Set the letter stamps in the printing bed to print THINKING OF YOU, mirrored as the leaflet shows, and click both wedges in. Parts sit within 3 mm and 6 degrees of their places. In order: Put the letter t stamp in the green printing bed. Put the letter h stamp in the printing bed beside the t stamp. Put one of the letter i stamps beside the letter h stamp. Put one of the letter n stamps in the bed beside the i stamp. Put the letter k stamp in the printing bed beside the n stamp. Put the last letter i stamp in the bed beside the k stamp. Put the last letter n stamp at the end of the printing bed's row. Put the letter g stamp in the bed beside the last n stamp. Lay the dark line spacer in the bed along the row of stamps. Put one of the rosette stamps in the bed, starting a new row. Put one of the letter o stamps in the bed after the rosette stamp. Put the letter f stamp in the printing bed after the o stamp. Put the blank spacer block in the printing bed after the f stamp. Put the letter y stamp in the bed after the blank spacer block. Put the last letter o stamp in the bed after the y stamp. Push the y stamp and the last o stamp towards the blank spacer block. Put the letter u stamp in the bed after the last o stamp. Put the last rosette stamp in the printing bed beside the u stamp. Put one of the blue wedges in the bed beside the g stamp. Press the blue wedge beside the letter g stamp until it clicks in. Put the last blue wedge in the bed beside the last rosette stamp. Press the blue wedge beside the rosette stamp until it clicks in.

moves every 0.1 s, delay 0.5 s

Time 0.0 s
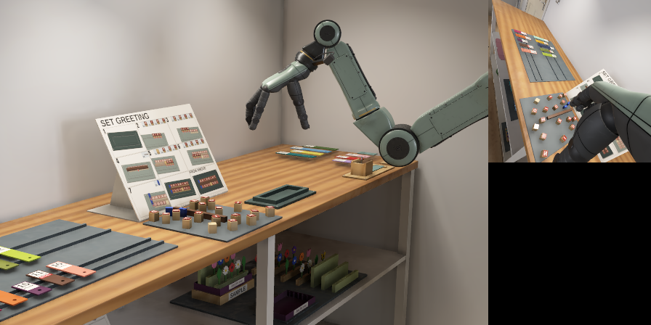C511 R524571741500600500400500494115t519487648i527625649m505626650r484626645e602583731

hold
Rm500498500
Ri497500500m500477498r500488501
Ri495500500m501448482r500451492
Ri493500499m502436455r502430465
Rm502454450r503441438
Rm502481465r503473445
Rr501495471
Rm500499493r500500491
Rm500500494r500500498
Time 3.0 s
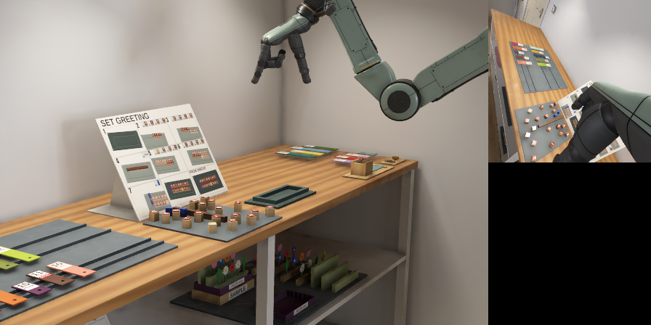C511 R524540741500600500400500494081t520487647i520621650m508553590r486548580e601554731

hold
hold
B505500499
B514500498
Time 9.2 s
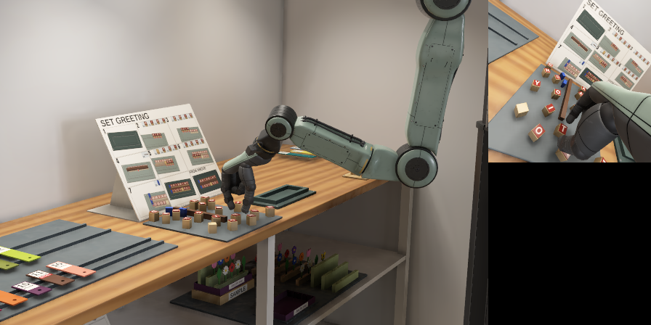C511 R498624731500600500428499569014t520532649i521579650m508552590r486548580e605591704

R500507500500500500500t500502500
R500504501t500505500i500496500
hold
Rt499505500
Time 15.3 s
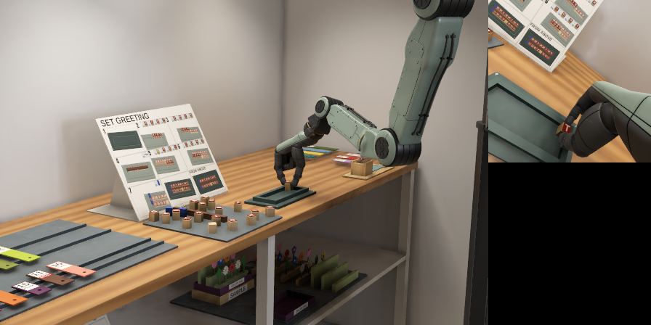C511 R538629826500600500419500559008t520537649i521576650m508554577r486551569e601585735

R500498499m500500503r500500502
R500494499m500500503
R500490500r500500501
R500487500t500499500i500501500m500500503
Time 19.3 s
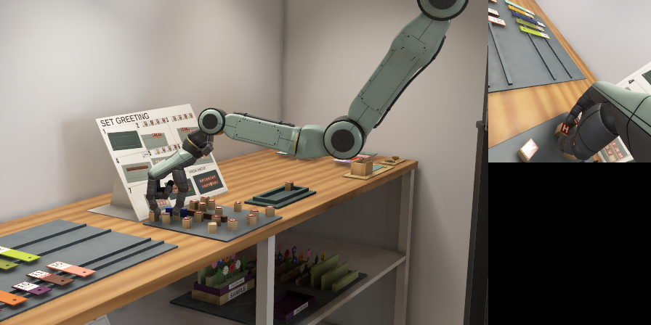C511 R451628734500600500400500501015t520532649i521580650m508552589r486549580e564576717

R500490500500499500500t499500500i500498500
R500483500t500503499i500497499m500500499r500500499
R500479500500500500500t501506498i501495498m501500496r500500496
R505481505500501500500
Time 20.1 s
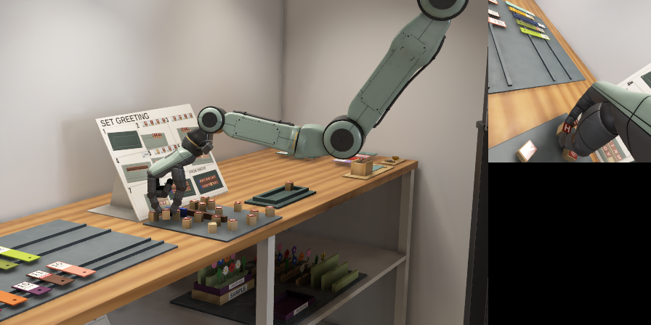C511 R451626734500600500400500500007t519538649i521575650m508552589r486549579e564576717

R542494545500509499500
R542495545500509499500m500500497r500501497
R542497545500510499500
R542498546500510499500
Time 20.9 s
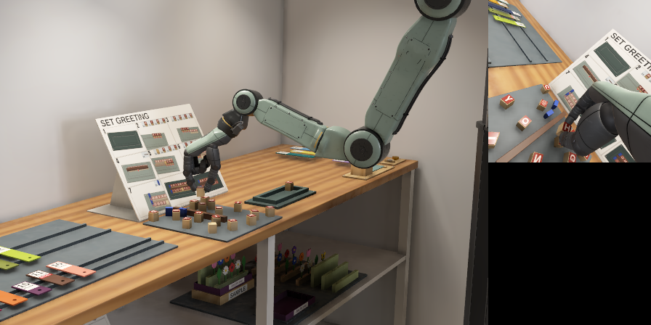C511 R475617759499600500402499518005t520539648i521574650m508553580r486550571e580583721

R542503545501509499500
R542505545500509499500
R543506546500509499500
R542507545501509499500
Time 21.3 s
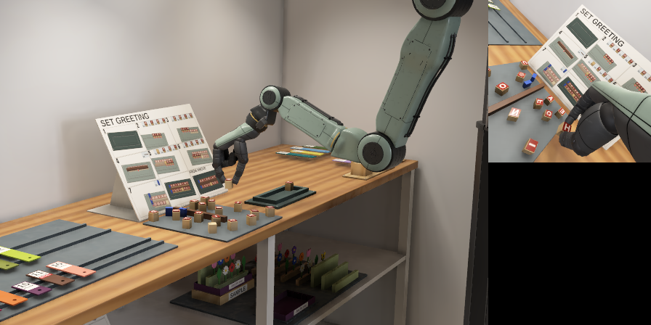C511 R494616779499600499405499532005t520539648i521574650m508553578r486550569e589586724

R539507543501509499500
R533506536501508500500
R525505527501506500500
R515504516501504499500
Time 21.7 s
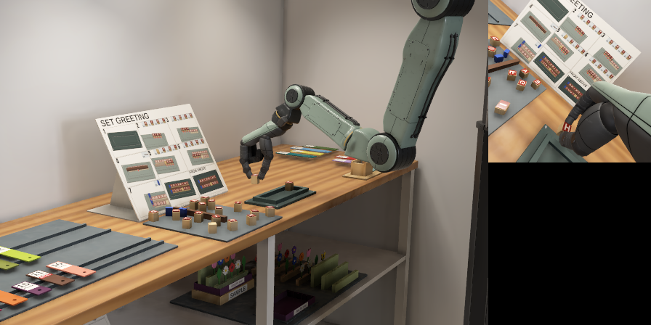C511 R514617798499600499411500546005t520539648i521574650m508553578r486550569e596586727

R506502506
hold
R499499500
hold
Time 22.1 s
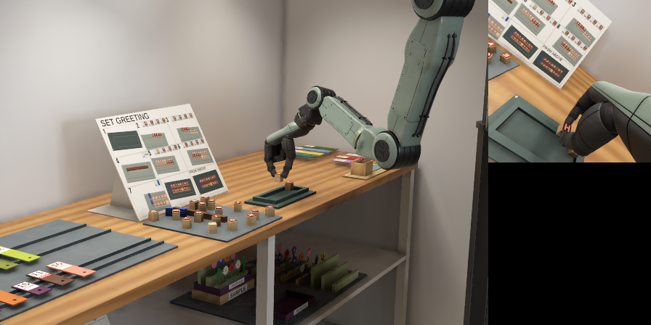C511 R531620817499600499418500557005t520539648i521574650m508553578r486550569e600586731

hold
R500501500500501500500
R500503501
R501508501500501500500
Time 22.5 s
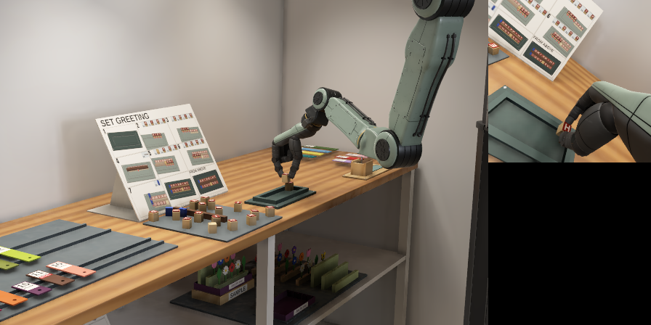C511 R535621821500600500420500560005t520539648i521574650m508553578r486550569e601586732

R501513500
R500514500
R500512500
R500508502
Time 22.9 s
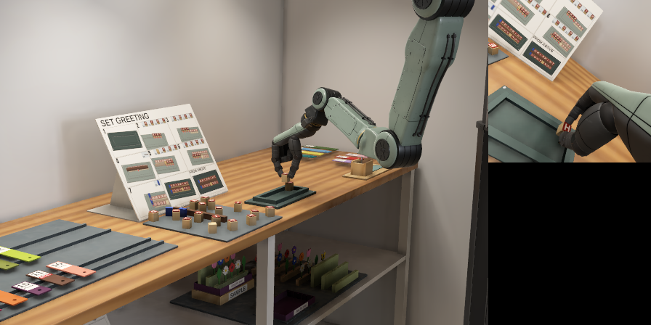C511 R535621821500600500420500560005t520539648i521574650m508553578r486550569e601586732

R500504503t501504499i500496499m500501499r500501500
Rt500501500i500499500m500501500
R500501501t500499500i500501500m500499500r500499500
Rm500499501r500499500
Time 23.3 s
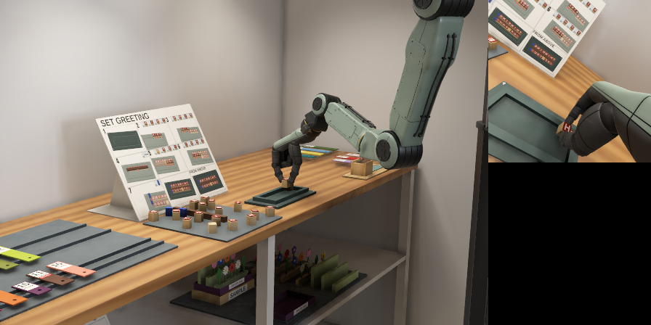C511 R536626821500600500421500561005t520539648i521574650m508553578r486550569e601586732

Rt500499500i500501500
Ri500501500
Rt500498500i500502500
hold
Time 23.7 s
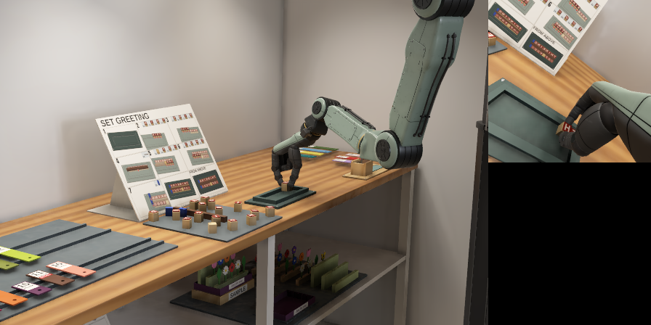C511 R536629822500600500421500561006t520539648i521575650m508553578r486551569e601586732

Rt500498500m500500501r500500502
Rm500501504r500499505
Rt500499500i499501500m500500505r500499507
Rt500499500m500500505r500499507
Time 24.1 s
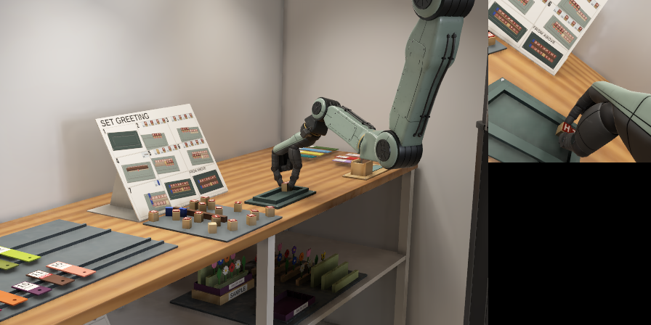C511 R535629822500600500421500561008t520537649i521576650m508552579r486550569e601586732

R500497500m499501504
R500494500m500500503r500500503
R500490500m500500503
R500487500t500499500
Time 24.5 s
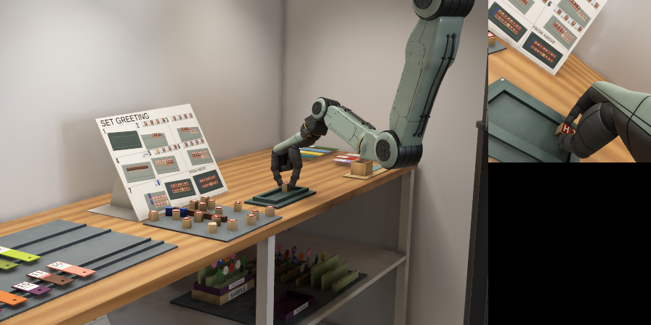C511 R535629822500600500421500561011t520535649i521578650m508553580r486549572e601586732

R497487494500503500500t500498500i500501500m500500503
R491491485500508500500
R484493473500514500500
R479492464500519500500
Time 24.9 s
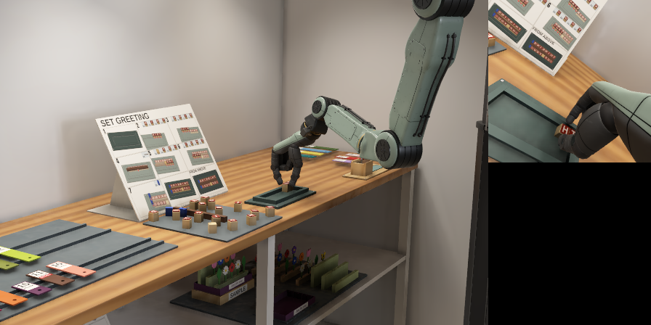C511 R535628822500600500421500561012t519535649i520579650m508553586r486548579e601586732

R476492459500521500500
R475493459500521500500
R475496459500522500500
R474498458499523500500
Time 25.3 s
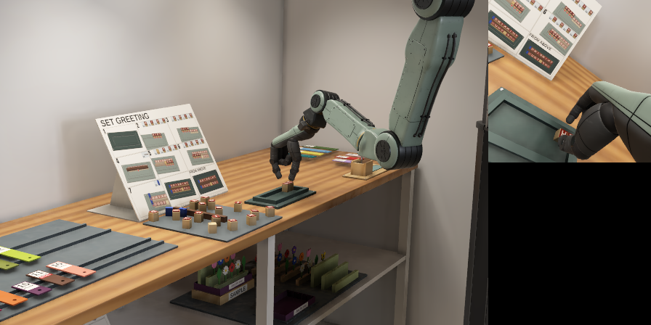C511 R534623819500600500425500566014t519533649i521579650m508552589r486548579e601586730

R474500457499523500500
R473503455499523499500
R472505454499524499500
R472507455499524500500
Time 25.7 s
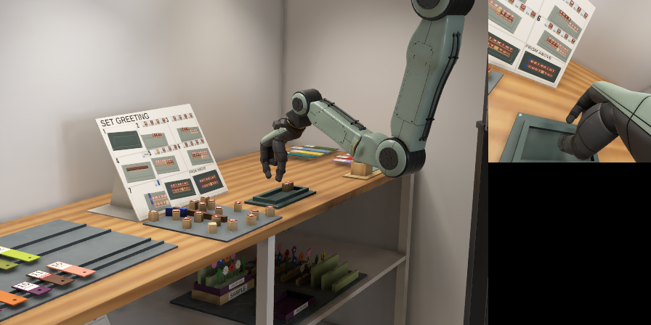C511 R523619802500600501448499586014t519533649i521580650m508552589r486548579e600589720

R474509458499523500500
R480509466499518499500
R486507476499512499500
R492504487499507500500
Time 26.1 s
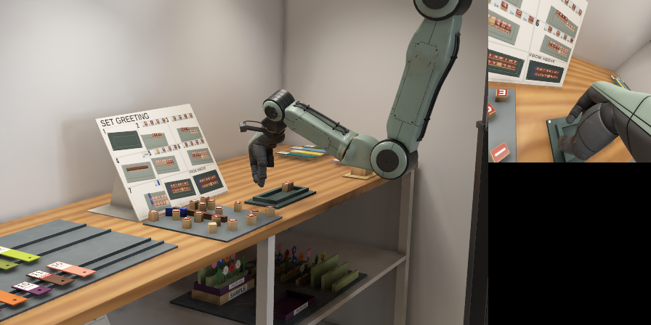C511 R511619783500600501482499598014t519533649i521580650m508552589r486548579e593588715

hold
hold
hold
R500504504
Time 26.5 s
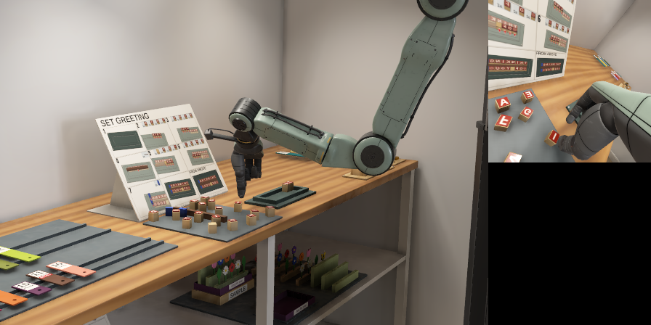C511 R500622766500600501516499599014t519533649i521580650m508552590r486548579e581585712

R500508508499501500500
R501510506
R500511502
R500510500
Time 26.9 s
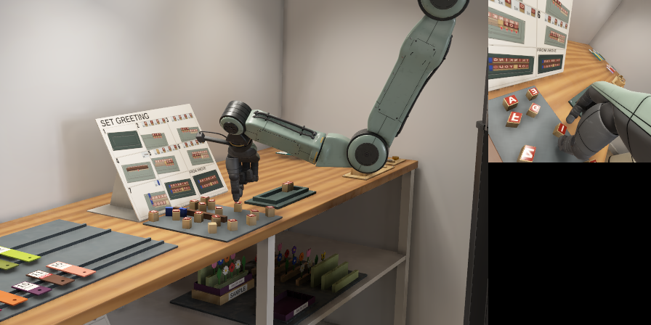C511 R498624762500600501522499598014t519533649i521580650m508552590r486548579e578584712

R500507499t500502500i500498500
R500504499t500505500i500495500
Rt500505500
Rt500505500i500495500
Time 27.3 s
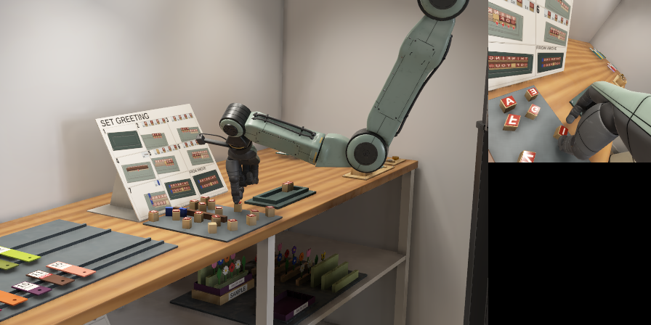C511 R498626765500600500523500597014t519533649i521580650m508552590r486548579e578583713

Rt500501500i500498500
Rt501504499i501495499m500500498r500500498
R500499500t501505498i501494498m500499496r500500496
R500494500t500507498i501493498
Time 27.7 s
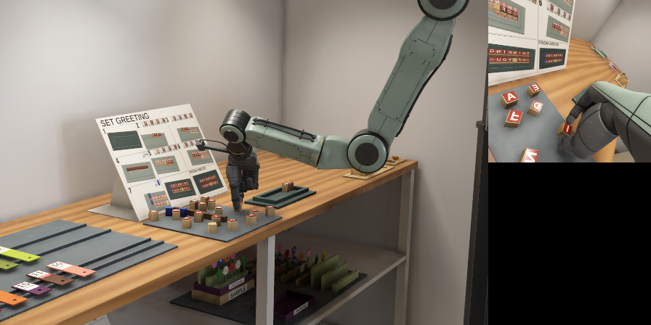C511 R498630764500600500523500597011t519535649i521578650m508552590r486548579e578584713

R500487500m500500496r500500496
R500481500m500500496r500500497
R501478502500499500500t501506499m500500496r500500497
R505483509500495500500m500500496r500501497
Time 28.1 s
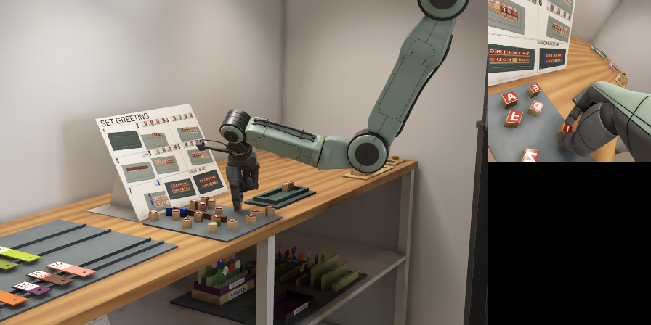C511 R498630764500600500523500597007t520538649i521574650m508553589r486548579e578584713

R511490517500490499500
R517493527500483500500m500501497r500501498
R522492535500478500500
R526492539500476500500m500501498r500501498
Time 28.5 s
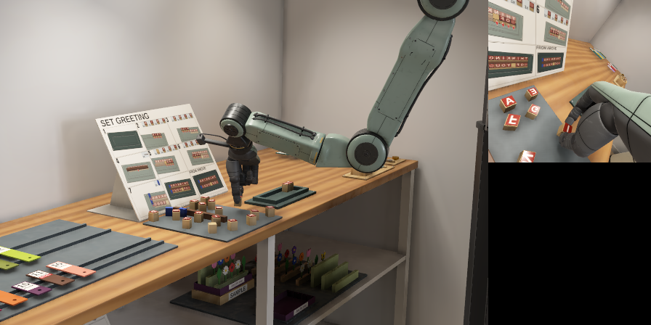C511 R498625764500600500523500597005t519538648i521573650m508552584r486549574e578583713

R526494541501475501500
R525497541501474501500
R525500540501475500500
R525503539501476500500
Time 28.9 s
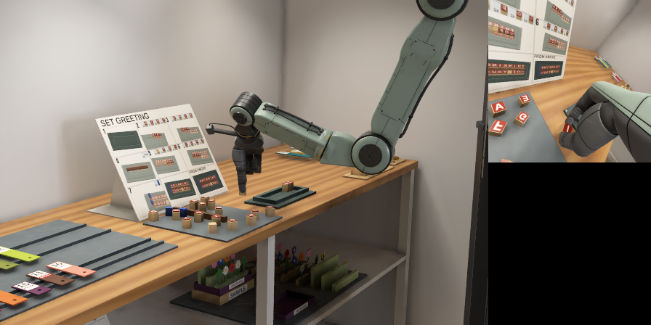C511 R503619772500600500507500600005t520538648i521573650m509553580r486550571e583585714

R524504538500477501500
R524506537500477501500
R523508537501477501500
R520509532501480500500
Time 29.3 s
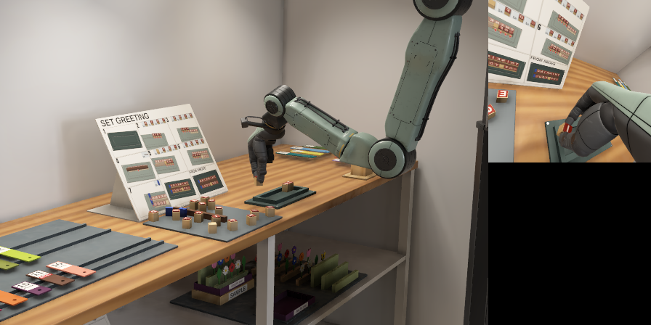C511 R514616789500600499468501595006t520538648i521573650m509554578r486551569e595588717

R515507524500485500500
R509505514500491500500
hold
hold
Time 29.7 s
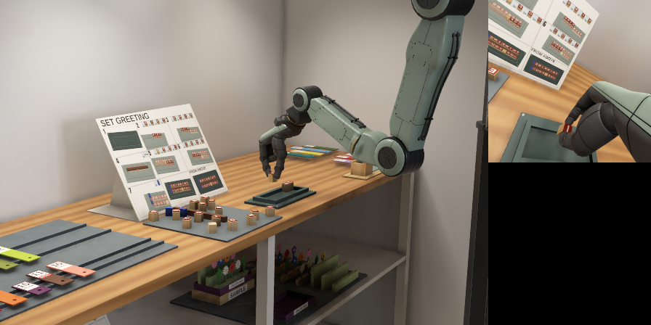C511 R525618806500600499436500577006t520538648i521573650m509554578r486551569e600588723

hold
hold
R500501500500501500500
R500503499
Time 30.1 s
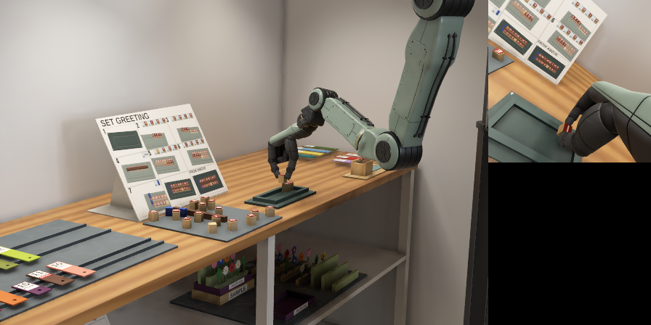C511 R532621817500600500420500560006t520538648i521573650m509554578r486551569e600586730

R500508499
R500513499
R500514500
R500512501
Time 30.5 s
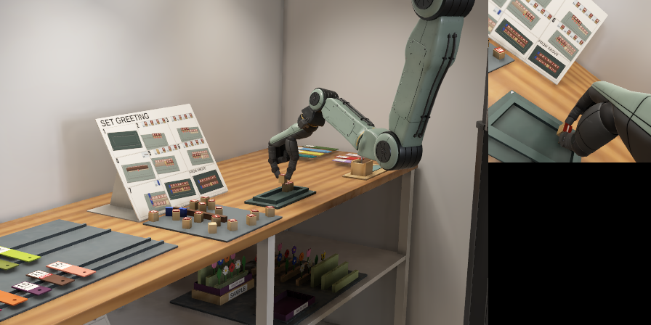C511 R533621817500600500420500560006t520538648i521573650m509554578r486551569e600586730

R500507502
R500503503t501505499i501496499
R500501502t500502500i500499500
R500501501t500499500i500501500
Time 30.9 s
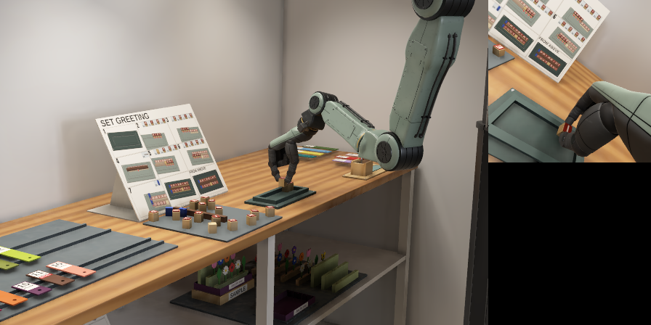C511 R533625816500600500420500560006t520538648i521573650m509554578r486551569e601587729

R500501500
Rt500499500i500501500
Rt500499500
Rt500497500i499503500
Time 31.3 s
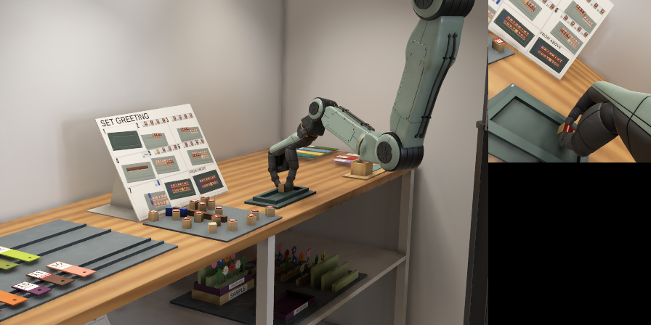C511 R533628817500600500420500560006t520538649i521573650m509554578r486551569e601587729

hold
Rm500500502r500499502
Rm500499506r500498506
Rm500500505r500499507
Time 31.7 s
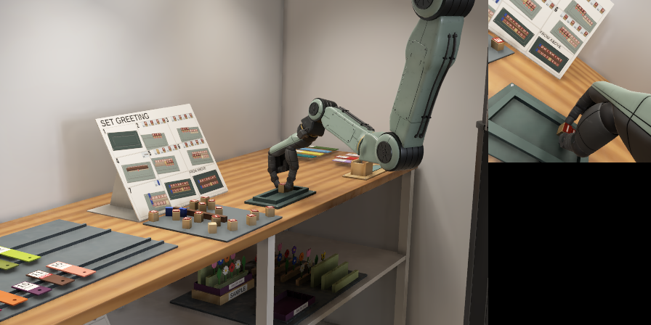C511 R532629818500600500420500560008t520537649i521575650m509554578r486551569e601587729

R500499500m499501505r500499507
R500496500m499501504r500500505
R500492500
R500489500m500500503
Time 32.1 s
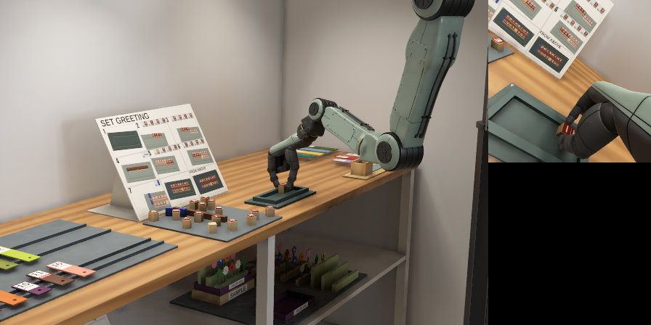C511 R532629818500600500420500560012t519534649i520578650m509553579r486550570e601587729

R499487498t500499500i500501500
R498488488500495500500m500500502
R497491475500489500500i500501500m500499502
R494491460500483500500t500499500
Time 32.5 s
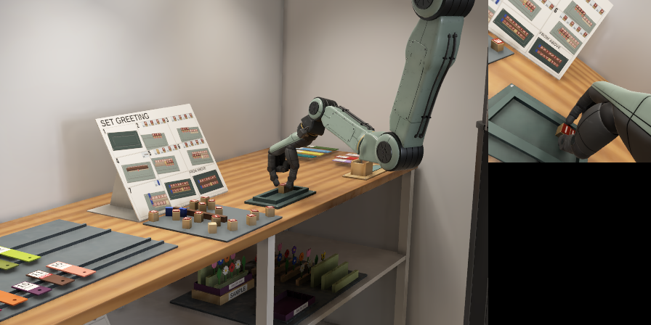C511 R532628818500600500420500560013t519534649i520578650m508554586r486549579e601587729

R492490449500478500500
R492493443499475500500
R491496440499473500500
R491500439499473500500
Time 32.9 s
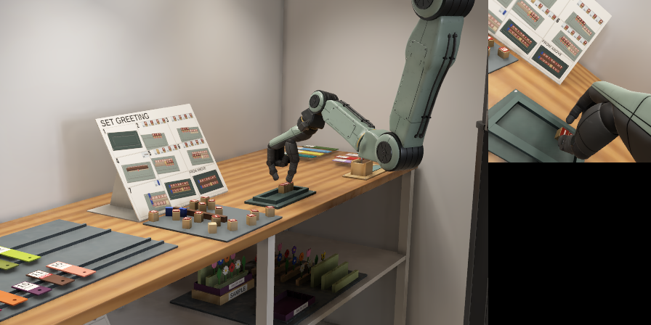C511 R532623814500600500417500556014t519533649i520579650m508553588r486549579e601587729

R491504440499474499500
R492507441498474499500
R492509444498475500500
R493510456498480500500
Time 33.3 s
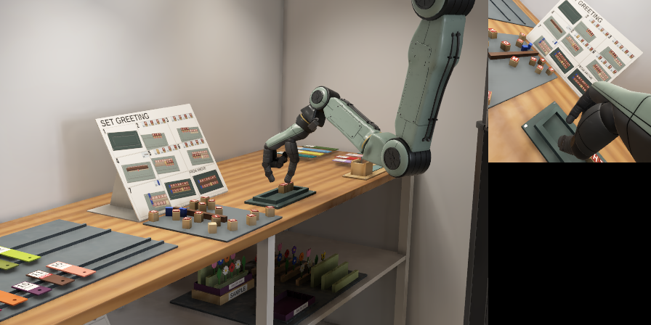C511 R528619791500600501403499525014t519533649i521579650m508553589r486549579e604589721

R495509469498486500500
R498505483
R500502495499498500500
R500500500
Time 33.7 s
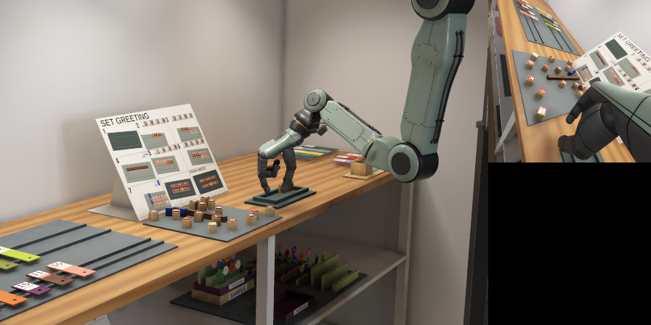C511 R524621765500600501401501485014t519533649i521579650m508553589r486549579e606590714

hold
hold
hold
R496503498
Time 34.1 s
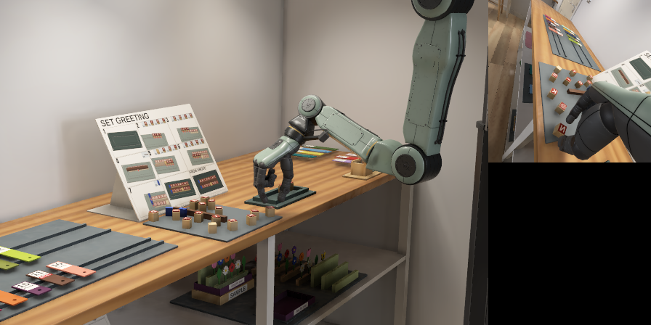C511 R522624753500600500405500468014t519533649i521579650m508553589r486549579e608591711

R494507497
R496510498
R499511499
R500509500
R500507500t500502500i500498500
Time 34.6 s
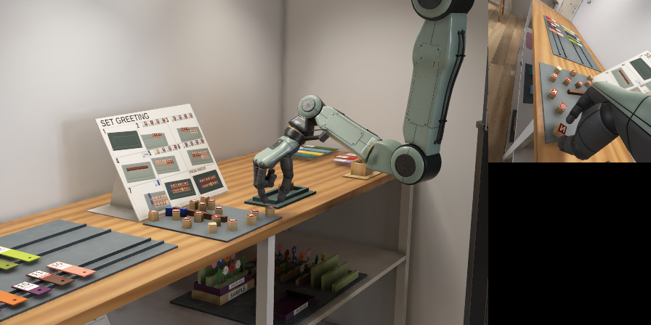C511 R522624754500600500405500468014t519533649i521579650m508553589r486549579e608591711

R500504500t500505500i500494500
Rt500505500
Rt500505500i500495500
Rt500502499i500497499
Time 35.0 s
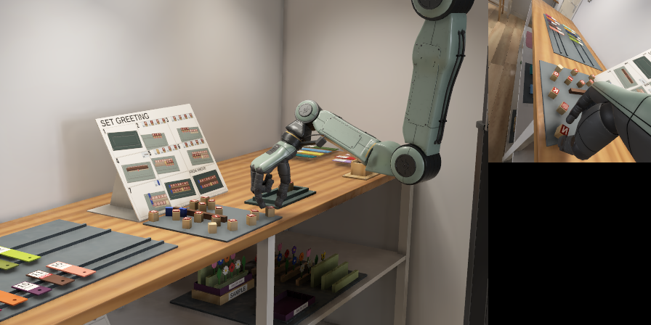C511 R520628753501600500405500468014t519533649i521579650m508553589r486549579e608591711

Rt501505498i501494498m500500498r500500498
R500499500t501505498i501493498m500500496r500500496
R500494500t501506499
R500487500m500500496r500500497
